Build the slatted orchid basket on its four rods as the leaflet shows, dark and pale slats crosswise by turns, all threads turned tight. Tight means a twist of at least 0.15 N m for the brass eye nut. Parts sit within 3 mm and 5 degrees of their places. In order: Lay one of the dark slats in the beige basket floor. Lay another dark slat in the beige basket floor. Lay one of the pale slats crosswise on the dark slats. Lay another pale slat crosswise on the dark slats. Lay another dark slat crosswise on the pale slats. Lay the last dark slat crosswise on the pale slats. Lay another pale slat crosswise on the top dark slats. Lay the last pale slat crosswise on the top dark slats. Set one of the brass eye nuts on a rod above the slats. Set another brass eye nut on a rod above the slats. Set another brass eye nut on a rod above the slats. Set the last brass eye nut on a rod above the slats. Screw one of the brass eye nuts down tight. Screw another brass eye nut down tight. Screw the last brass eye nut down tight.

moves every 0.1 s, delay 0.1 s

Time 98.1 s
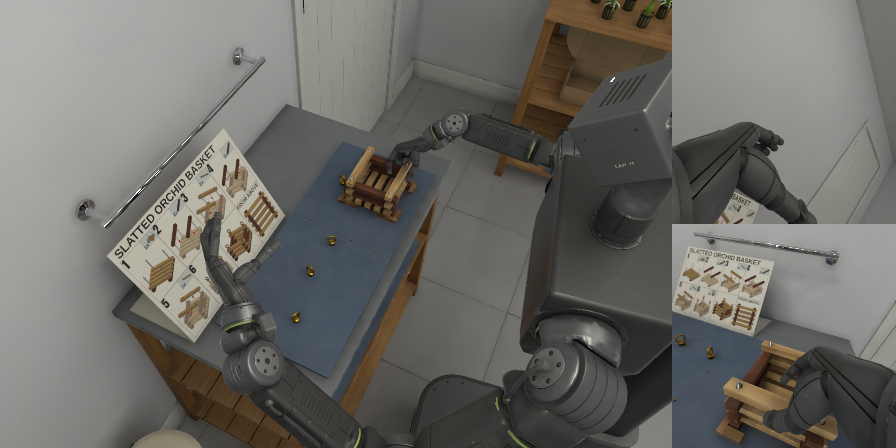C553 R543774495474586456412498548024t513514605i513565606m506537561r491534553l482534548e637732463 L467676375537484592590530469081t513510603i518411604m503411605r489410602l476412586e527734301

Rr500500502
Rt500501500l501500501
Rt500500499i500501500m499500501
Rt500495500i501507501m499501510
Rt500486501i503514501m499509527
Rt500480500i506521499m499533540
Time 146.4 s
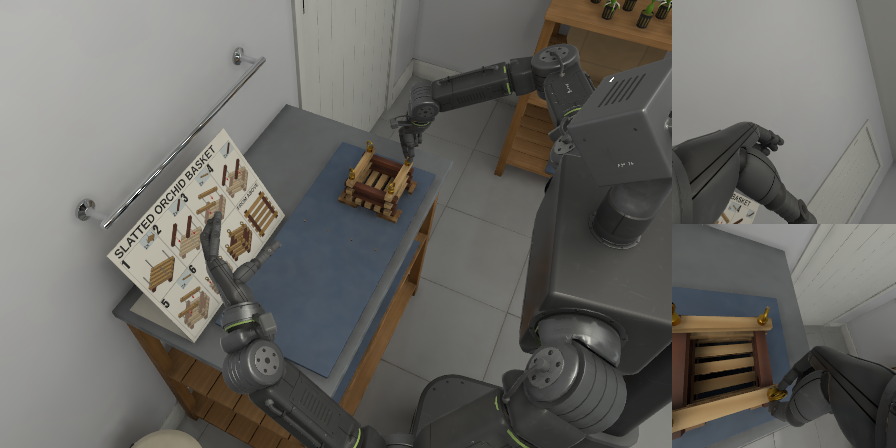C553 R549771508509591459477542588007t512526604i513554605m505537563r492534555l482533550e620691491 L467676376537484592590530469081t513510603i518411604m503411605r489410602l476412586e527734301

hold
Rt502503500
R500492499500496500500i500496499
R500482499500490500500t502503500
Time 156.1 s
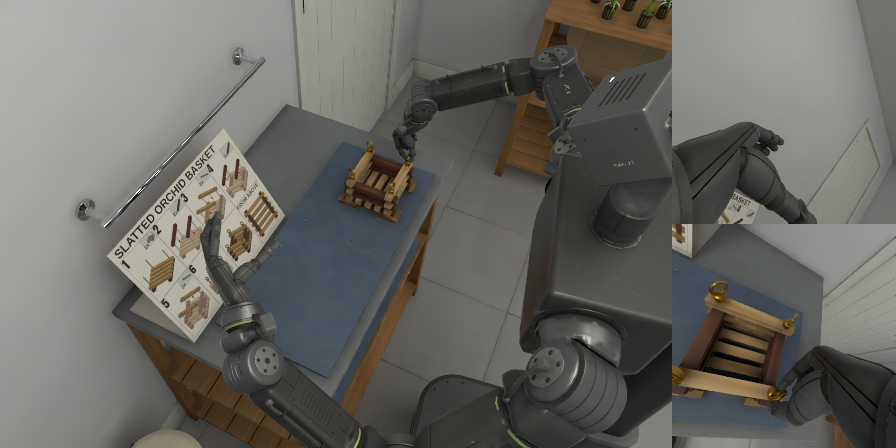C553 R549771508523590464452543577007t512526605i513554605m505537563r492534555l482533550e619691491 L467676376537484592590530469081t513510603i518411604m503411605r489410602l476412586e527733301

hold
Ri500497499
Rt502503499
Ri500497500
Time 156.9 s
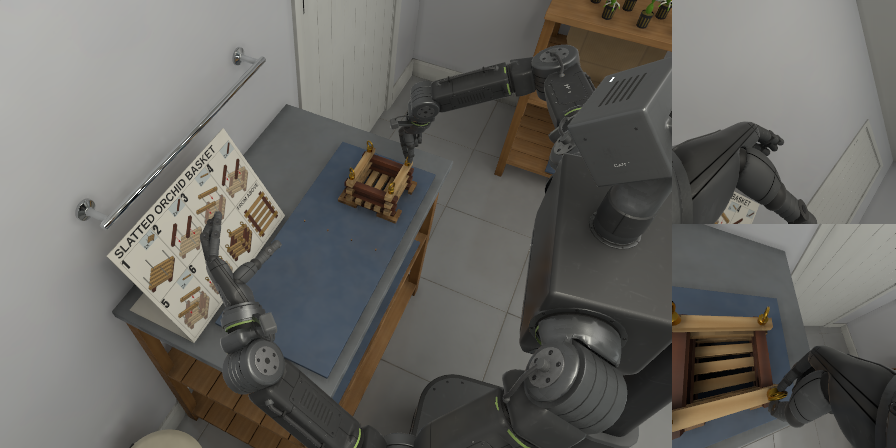C553 R549771508510591459475542587006t513526604i513552606m505537563r492534555l482533550e620690491 L467676376537484592590530469081t513510603i518411604m503411605r489410602l476412586e527733301

R498479497501458498500t501503500
R497485496502442497500t500500501i500500499
R498492495502433497500t499498501i500502500
R498496495502430497500e493501501
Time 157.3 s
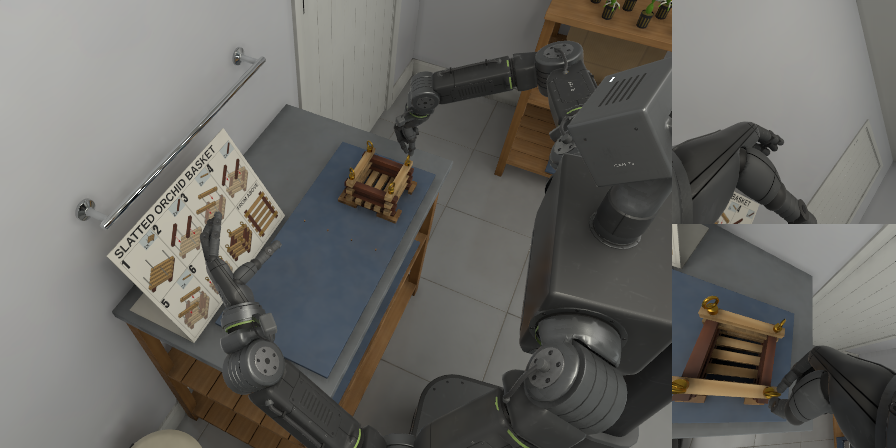C553 R549765508526591467445542572002t514529604i513550605m505537563r492534555l482533550e621689491 L467676375537484592590530469081t513510603i518411604m503411605r489410602l476412586e527733301

R498498495502429497500t499498500
R499499494502428497500t499499500
R500499494502428497500
R502500494502428496500
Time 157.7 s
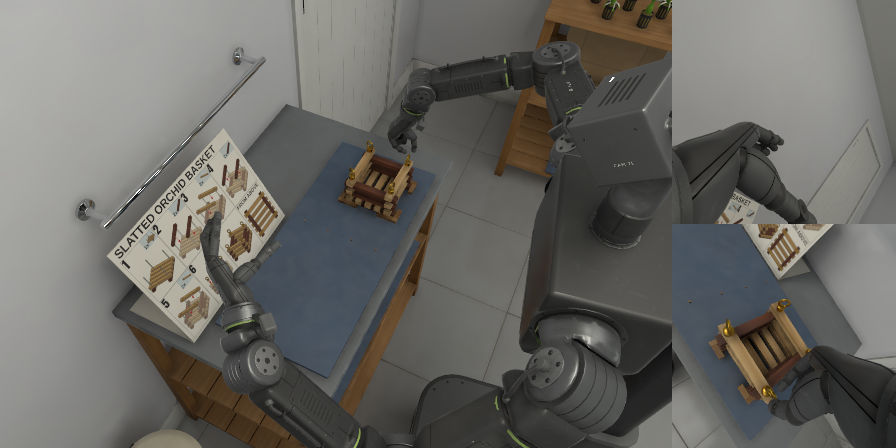C553 R549764507544589504410544502005t513526604i513552605m505537563r492534555l482533550e618689491 L467676376537484592590530469081t513510603i518411604m503411605r489410602l476412586e527734301

R503499495502429496500
R504499495502429497500
R504499495502429497500
R505499496502428497500
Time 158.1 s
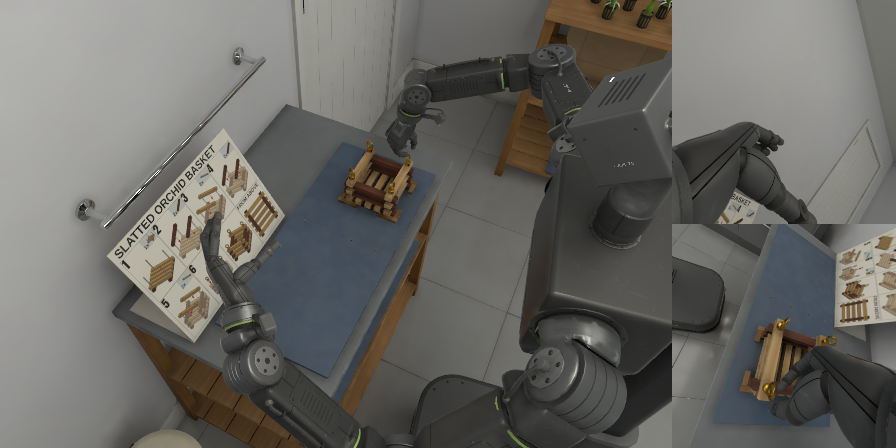C553 R549764507530587539439548438005t513526604i513552605m505537563r492534555l482533550e617691491 L467676376537484592590530469081t513510603i518411604m503411605r489410602l476412586e527734301

R505499497502428496500
R506500498502429496500
R506500499502429496500
R506500500502429496500
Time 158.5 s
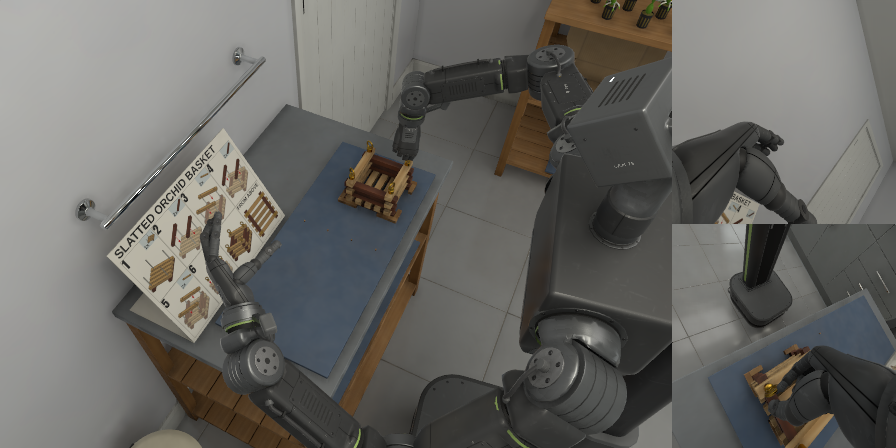C553 R549764507499586551496551414005t513526604i513552605m505537563r492534555l482533550e617691491 L467676376537484592590530469081t513510603i518411604m503411605r489410602l476412586e527734301

R505499502502429496500
R504500502502436497500
R503502501501449497500
R502508500501466498500
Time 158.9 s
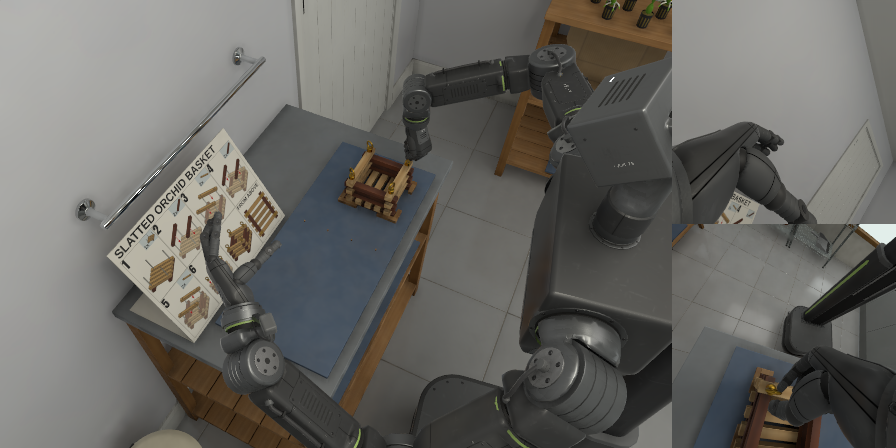C553 R550764507464586538560552440005t513526604i513552605m505537563r492534555l482533550e617690491 L467676376537484592590530469081t513510603i518411604m503411605r489410602l476412586e527734301

R502517500501482499500e494504500
R500520499500505500500
R499515497499532502500
R498508496499554503500
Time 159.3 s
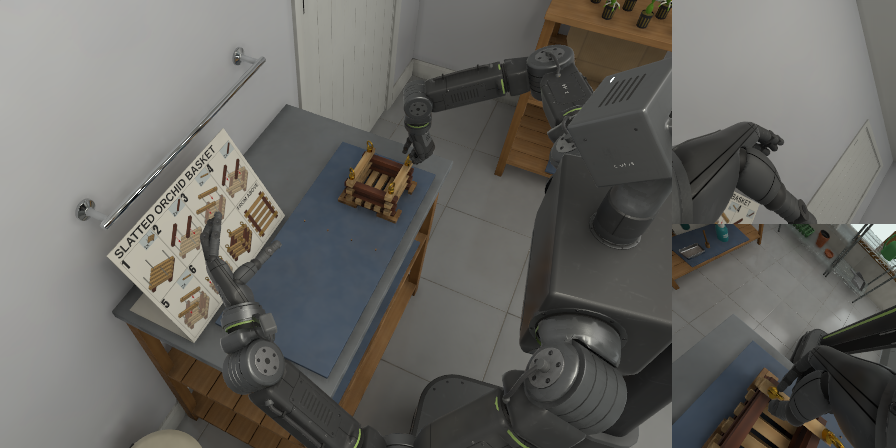C553 R550769507457586527576551459005t513526604i513552605m505537563r492534555l482533550e617691491 L467676376537484592590530469081t513510603i518411604m503411605r489410602l476412586e527734301

R497503496499566503500
R496500496498570503500
R495500497498571504500
R495500498498572504500i499502501
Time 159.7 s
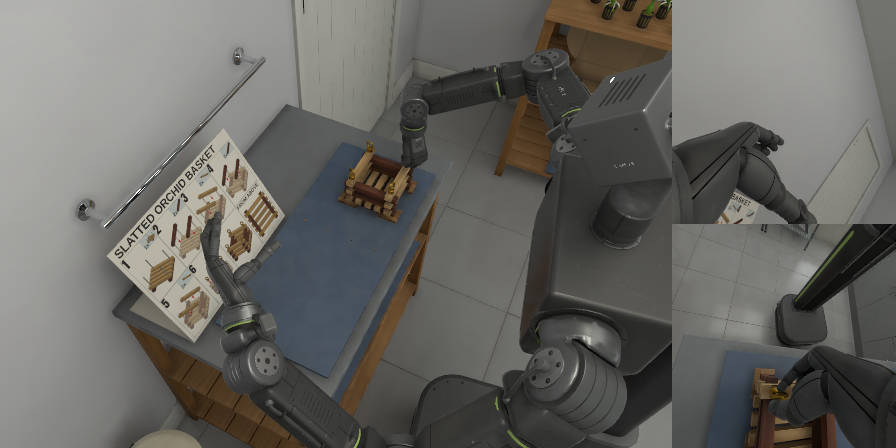C553 R550771507480585548532552421005t513526605i513551605m505537563r492534555l482533550e615693491 L467676375537484592590530469081t513510603i518411604m503411605r489410602l476412586e527734301

R495500500498572504500
R495499501498571504500
R496499502498571504500
R497499503498571504500t501501500
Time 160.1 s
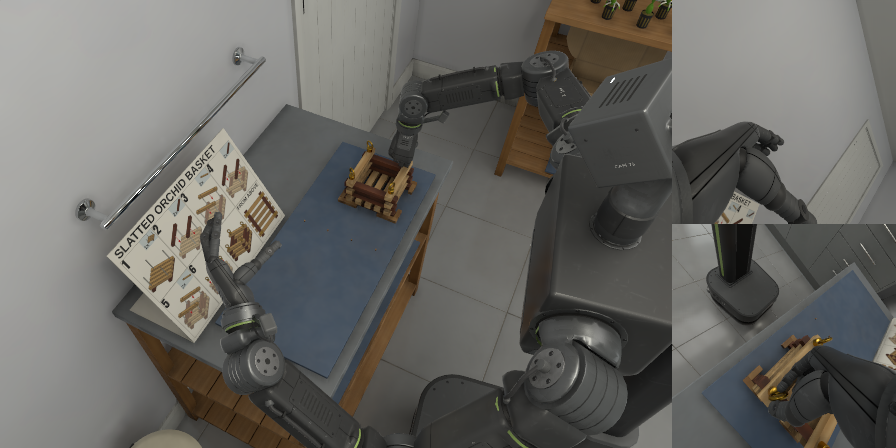C553 R549771507518587547461550423006t512525605i513551605m505537563r492534555l482533550e615694490 L467676375537484592590530469081t513510603i518411604m503411605r489410602l476412586e527734301

R498499504498571504500e503495501
R499499504498571504500t501502500
R500499505499572504500
R501499504499572504500
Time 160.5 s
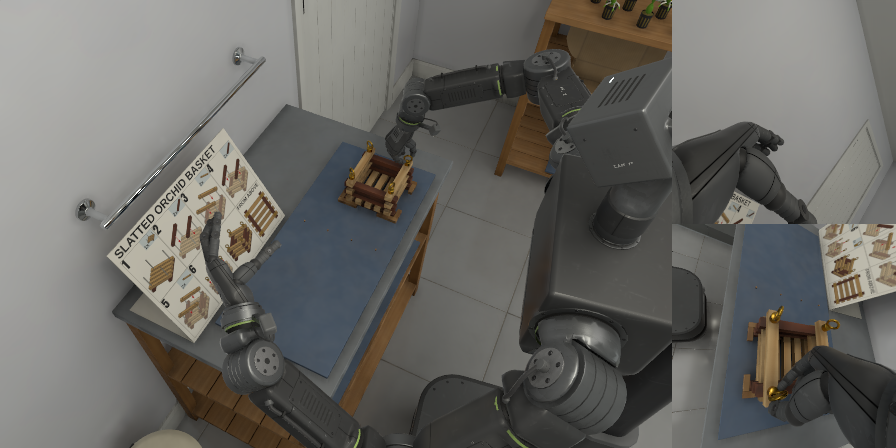C553 R549771507543589518415546475007t512525605i513554606m505537563r492534555l482533550e616693491 L467676375537484592590530469081t513510603i518411604m503411605r489410602l476412586e527734301

R501499504499572504500t501502499
R503499504498571504500
R503499504498571504500i499498499
R504499503498567504500i500498499
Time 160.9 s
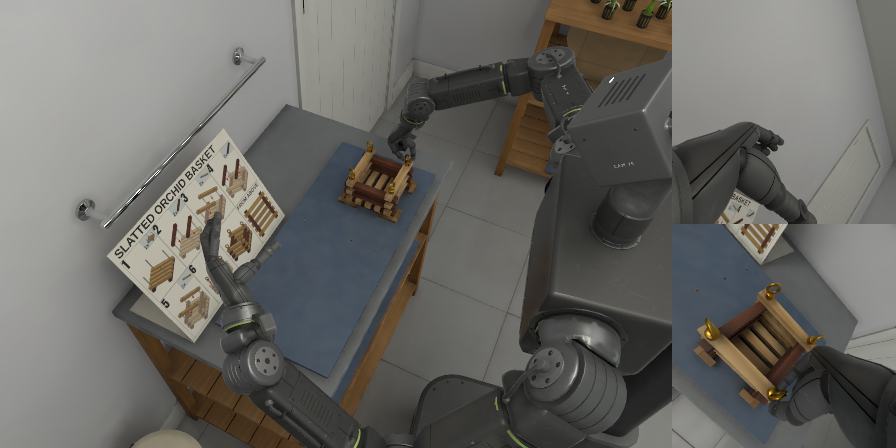C553 R549771508539590481422543546007t512526604i513554606m505537563r492534555l482533550e618692491 L467676375537484592590530469081t513510603i518411604m503411605r489410602l476412586e527734301

R504499502499560503500
R503499501499545502500t502503500i500498500
R502499500500526501500
hold
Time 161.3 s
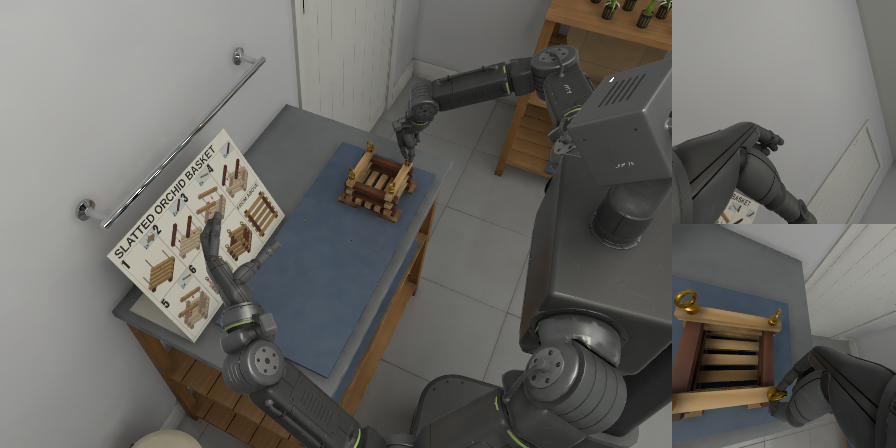C553 R549771508512591459472542586007t512525605i513553605m505537563r492534555l482533550e620691491 L467676376537484592590530469081t513510603i518411604m503411605r489410602l476412586e527734301

hold
R501499499500501500500
Rt502504499
Ri500498499
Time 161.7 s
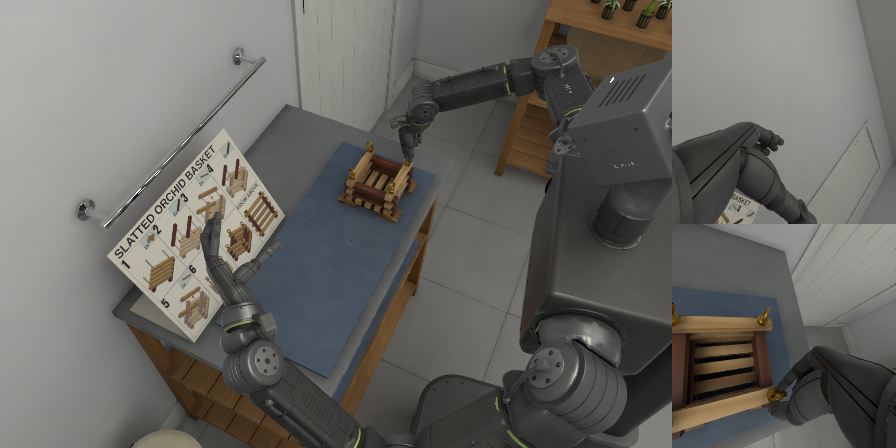C553 R549771508509591459477542588007t512525605i513553606m505537563r492534555l482533550e620691491 L467676376537484592590530469081t513510603i518411604m503411605r489410602l476412586e527734301

R500497499500499500500
R500489498500494500500
R499481498501486499500
R498478498501468498500
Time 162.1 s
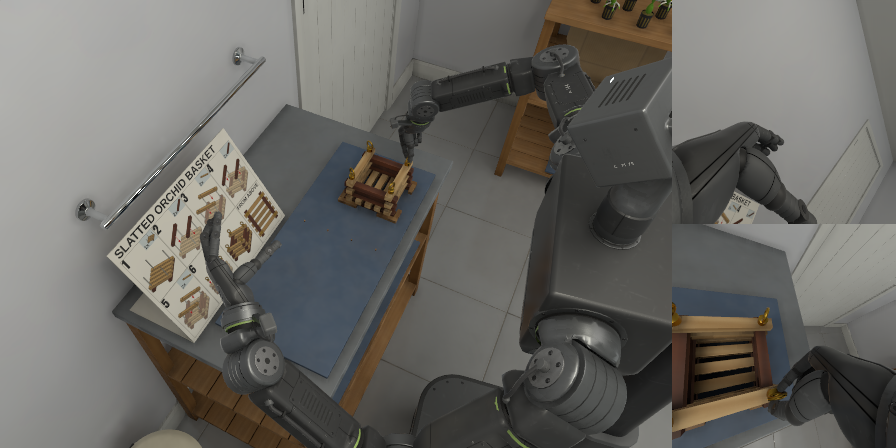C553 R549771508510591459475542587006t513526605i513552605m505537563r492534555l482533550e620691491 L467676376537484592590530469081t513510603i518411604m503411605r489410602l476412586e527734301

R498482497501450497500t500501500
R497488496501437497500t499498500i500501500
R497494495502432497500
R498498495502430497500
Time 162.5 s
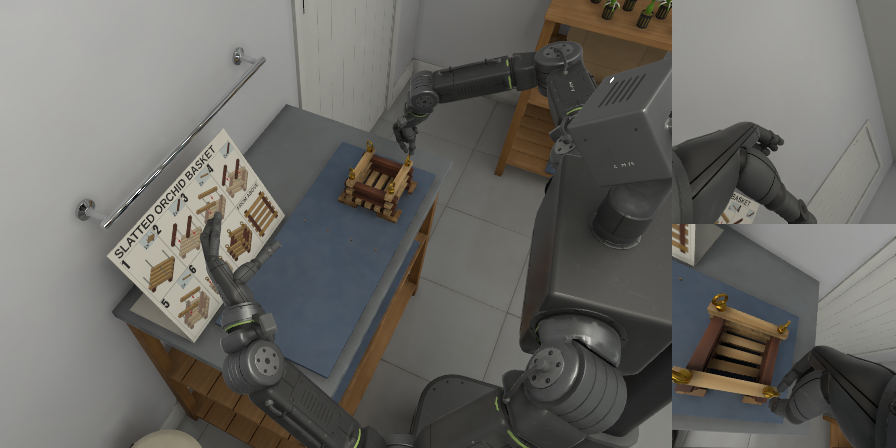C553 R549765508530590470439543567003t514528604i513551605m505537563r492534555l482533550e620689491 L467676375537484592590530469081t513510603i518411604m503411605r489410602l476412586e527734301

R499499494502430497500
R500500494502429497500
R501499494502429497500e493503500
R502499494502429497500e491501501
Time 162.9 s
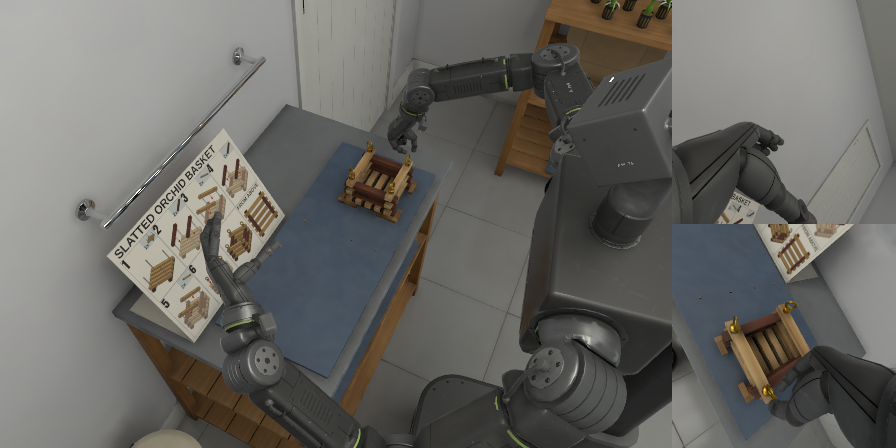C553 R549764507545589503411545504005t513527604i513552605m505537563r492534555l482533550e619690491 L467676376537484592590530469081t513510603i518411604m503411605r489410602l476412586e527734301

R503499494502430497500e494502500
R504500495501430497500e494503500
R505500496501430496500
R505499497502430496500
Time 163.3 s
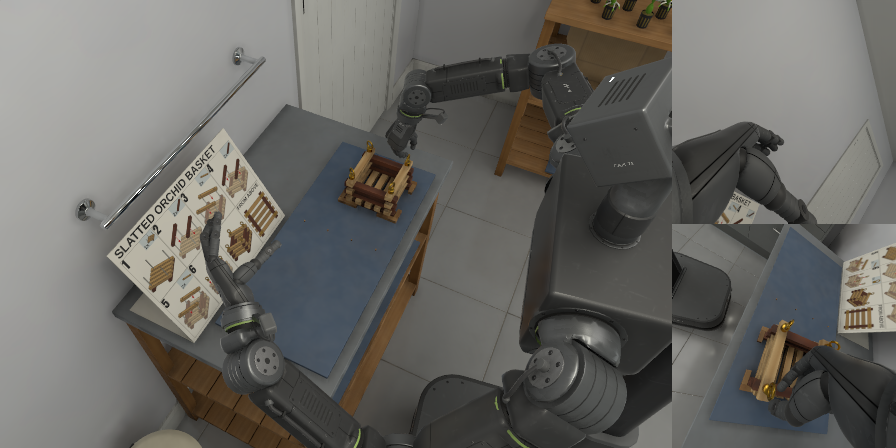C553 R549764507530587538437548440005t513527604i513552605m505537563r492534555l482533550e617690491 L467676376537484592590530469081t513510603i518411604m503411605r489410602l476412586e527733301

R505499497502430496500
R506499498502430497500
R506499500502430497500
R506499501502429497500
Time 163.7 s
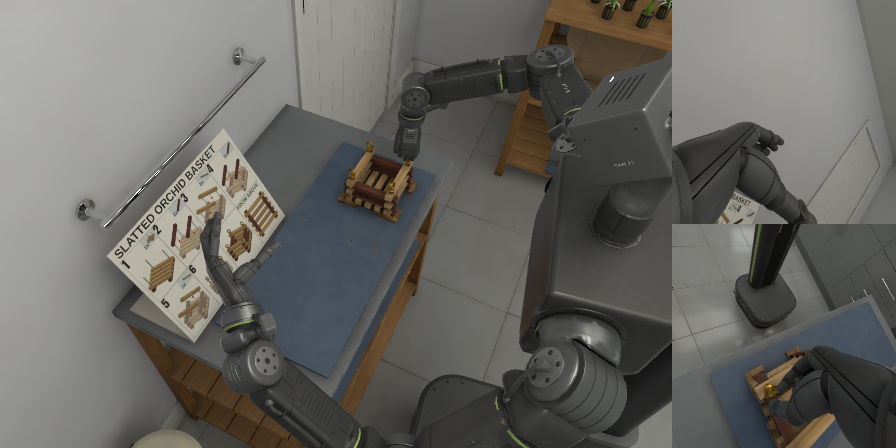C553 R550764507491586551510551415005t513527604i513552605m505537563r492534555l482533550e617691491 L467676376537484592590530469081t513510603i518411604m503411605r489410602l476412586e527733301

R505500502502432496500
R504502501502443497500
R502505501501458497500
R502513500501475498500
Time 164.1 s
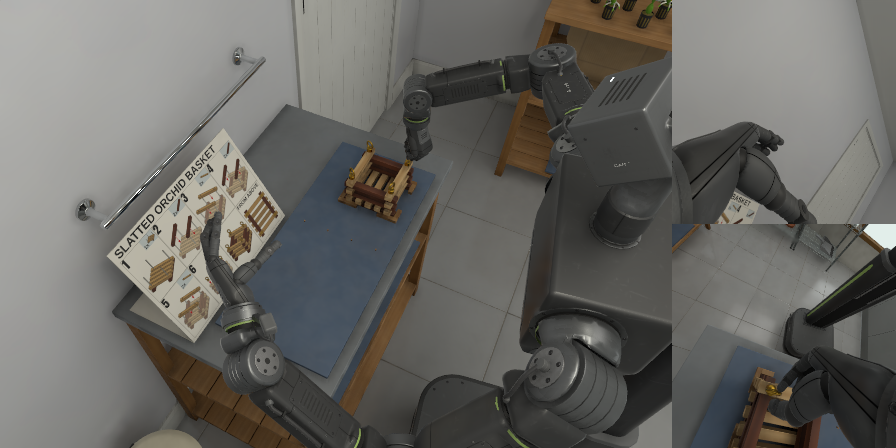C553 R550765507463586537562552441005t513527604i513552605m505537563r492534555l482533550e618690491 L467676376537484592590530469081t513510603i518411604m503411605r489410602l476412586e527733301

R501519499500492499500
R500518497500520501500
R498512496499547503500
R497505496499566504500
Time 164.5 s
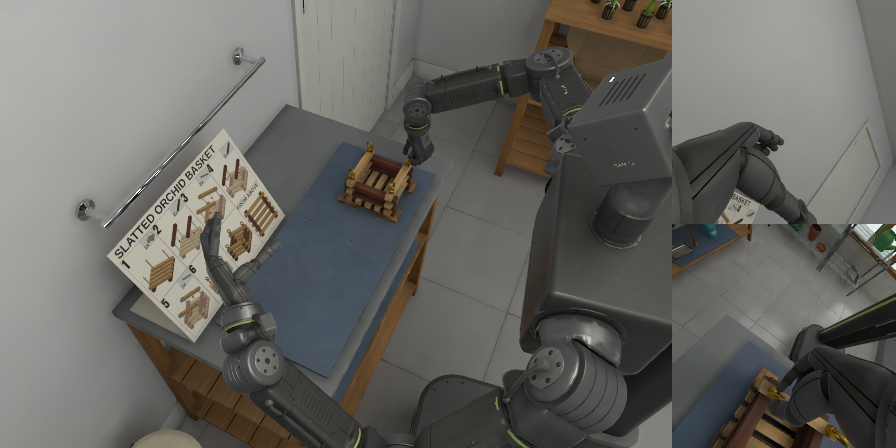C553 R550770507460586531571551451005t513527604i513552605m505537563r492534555l482533550e616692491 L467676376537484592590530469081t513510603i518411604m503411605r489410602l476412586e527733301

R496501496498573504500e494503500
R495500497498575504500
R495499499498575504500i499502501
R495499500498576504500
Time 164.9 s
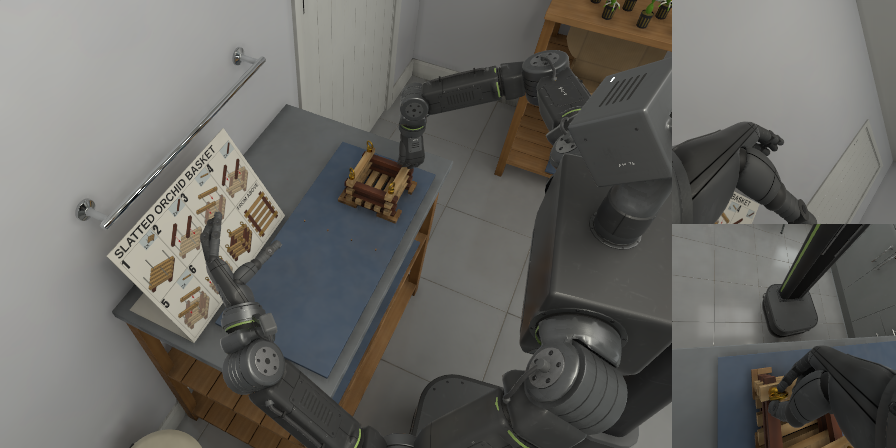C553 R550771507489586551514552416006t512525604i513551605m505537563r492534555l482533550e615694490 L467676375537484592590530469081t513510603i518411604m503411605r489410602l476412586e527733301

R495499501498576504500t501501500
R496500502498576504500
R497500504498576504500
R498499504498575505500t501502500
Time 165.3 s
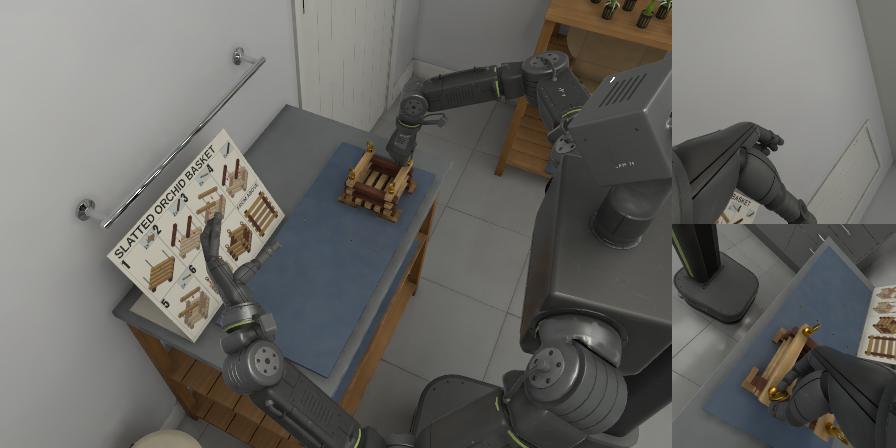C553 R549771507532587537435549442007t512525604i513553606m505537563r492534555l482533550e615694490 L467676375537484592590530469081t513510603i518411604m503411605r489410602l476412586e527733301

R499499505498575505500
R500499505498575504500t501502500
R501499505498576504500t501502500i500499500
R502499504498576504500t501502500
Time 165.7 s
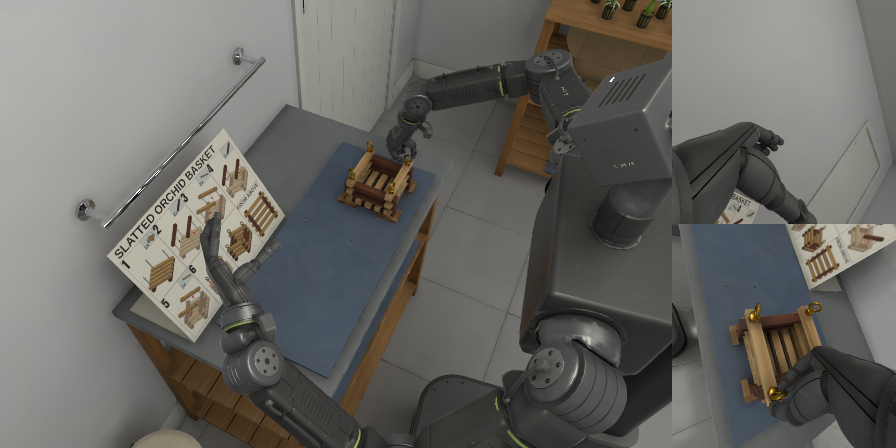C553 R549771507545589499411545511007t512526605i513554606m505537563r492534555l482533550e617693490 L467676375537484592590530469081t513510603i518411604m503411605r489410602l476412586e527733301

R503499504499575504500i500498500
R504499503499568504500
R504497502499556503500
R502489500498531501500t502503500i500497499
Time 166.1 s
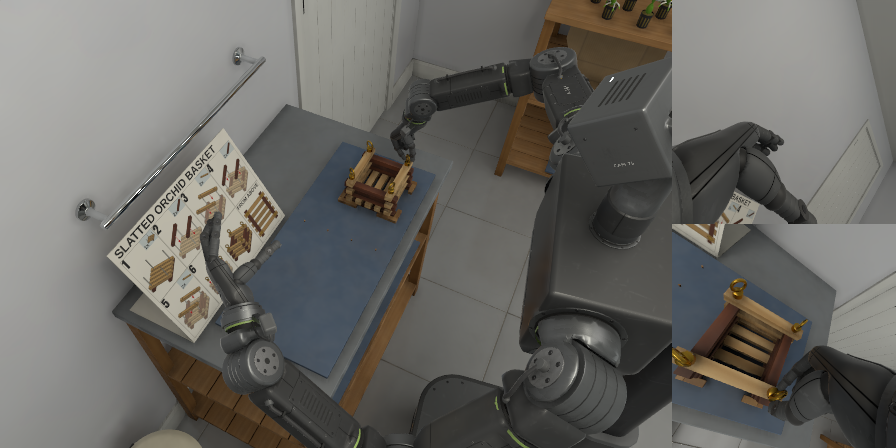C553 R549771508529591469441542568007t512525605i513554606m505537563r492534555l482533550e619692490 L467676376537484592590530469081t513510603i518411604m503411605r489410602l476412586e527733301

R500480500496505498500
R498477499496473495500t502503499e492496502
R496480497496449493500i500497499
R495487494497433491500t499499499i500499499
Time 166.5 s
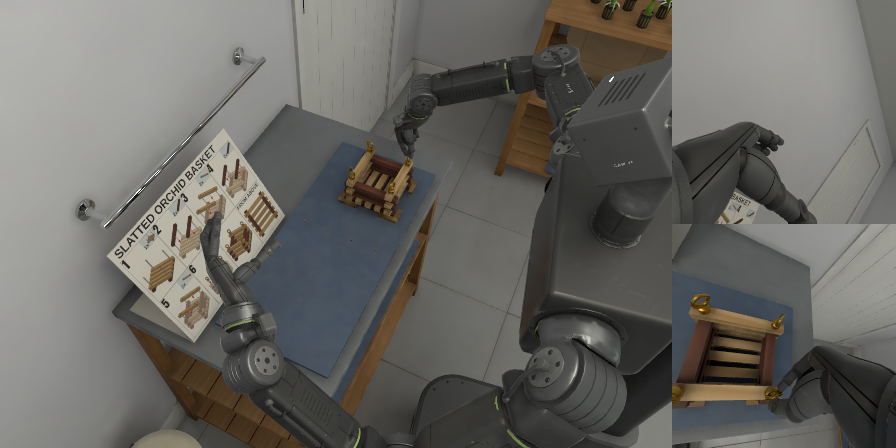C553 R549767508524589461454545576004t514528605i513552605m505537563r492534555l482533550e619690491 L467676376537484592590530469081t513510603i518411604m503411605r489410602l476412586e527734301

R496492493498427490500t499498500i500501500
R496496492500425490500
R498497491501425490500
R500498490503425490500
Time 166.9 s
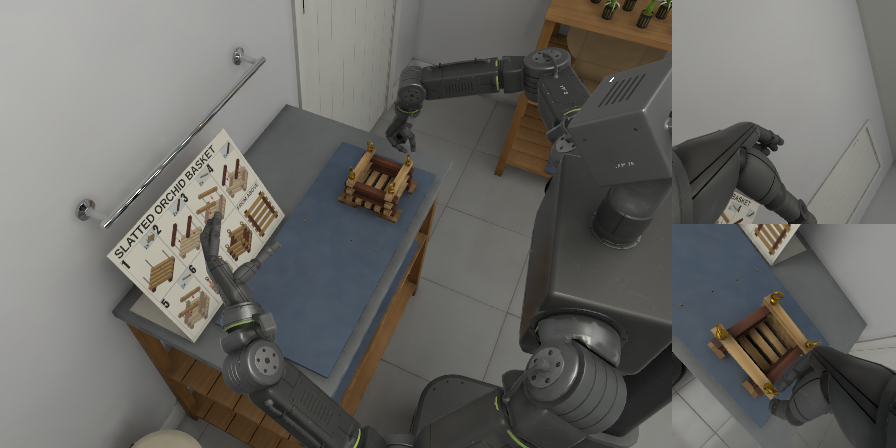C553 R548763507555583497418555513005t513527604i513552605m505537563r492534555l482533550e613694491 L467676376537484592590530469081t513510603i518411604m503411605r489410602l476412586e527734301

R503498490504425490500
R505498491506425490500
R506498492507425491500
R508498493508425492500
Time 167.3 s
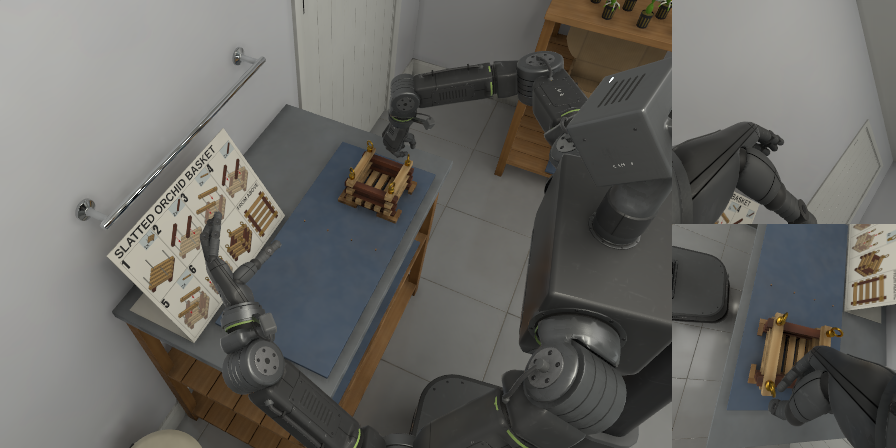C553 R549763506548577542436564457005t513527604i513552605m505537563r492534555l482533550e612694491 L467676376537484592590530469081t513510603i518411604m503411605r489410602l476412586e527734301

R509498495508425493500
R511498496509425494500
R511498498509425496500
R511498501509425498500
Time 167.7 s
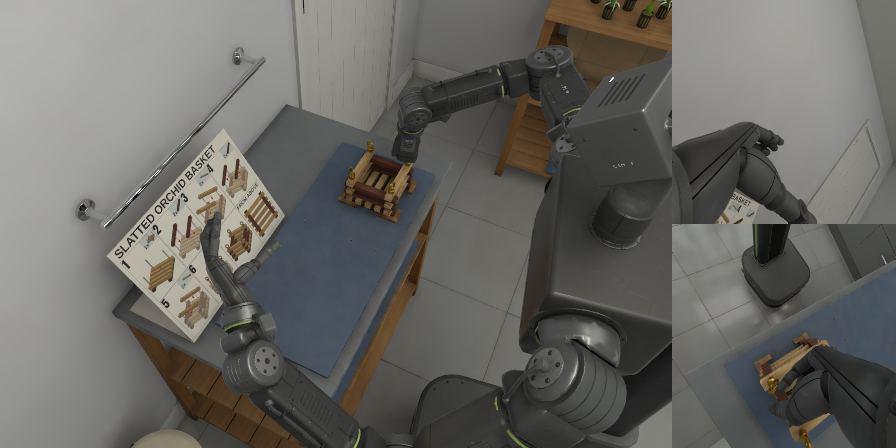C553 R550762506494568573501574432005t513527604i513552605m505537563r492534555l482533550e620689491 L467676375537484592590530469081t513510603i518411604m503411605r489410602l476412586e527734301

R511498503508428499500
R509500503508440501500
R507503502506455502500
R504512501504473502500
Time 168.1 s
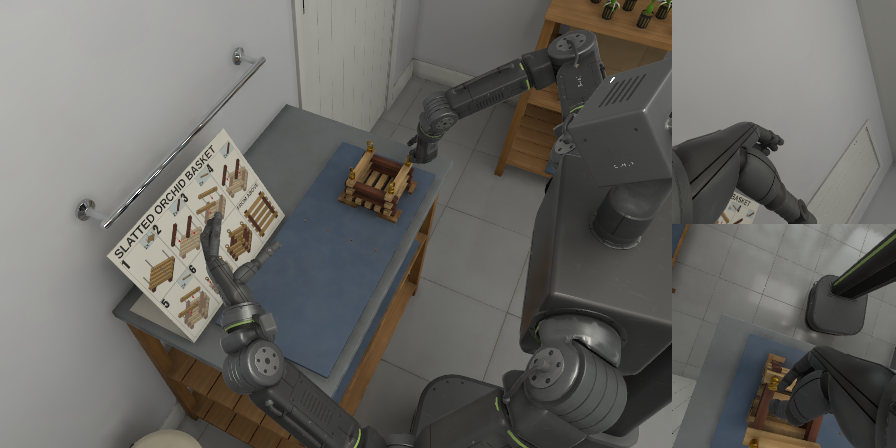C553 R551762506446562557544578456005t513527604i513552605m505537563r492534555l482533550e627681490 L467676375537484592590530469081t513510603i518411604m503411605r489410602l476412586e527734301

R503520500
R501519499501495501500
R501512499
hold
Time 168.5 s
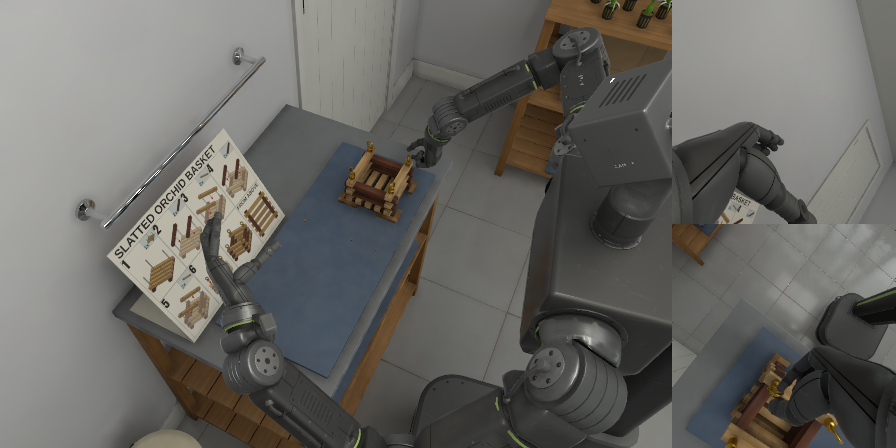C553 R552767506433559545551581470005t513527604i513552605m505537563r492534555l482533550e628681490 L467676376537484592590530469081t513510603i518411604m503411605r489410602l476412586e527734301

hold
hold
hold
hold
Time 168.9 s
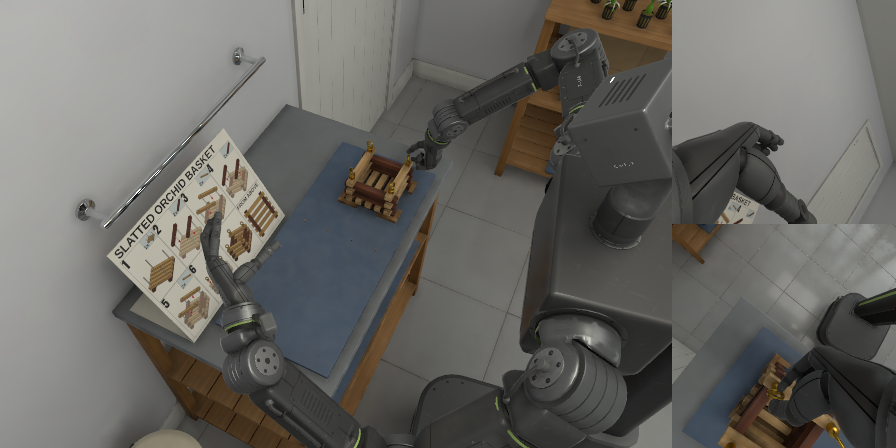C553 R552768506433559545551581470005t513527604i513552605m505537563r492534555l482533550e628681490 L467676375537484592590530469081t513510603i518411604m503411605r489410602l476412586e527734301

R499499502500488499500
R498499504500477499500
R495500505500478499500
R492501504
